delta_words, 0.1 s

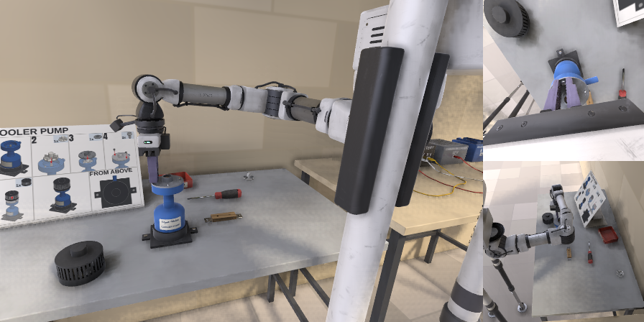R -222 258 646, 0 100 0, -19 0 98, 12. Base. Camera 441, 1 31 95, 100 -4 0

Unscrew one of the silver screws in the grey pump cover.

R cw 13 B500500500
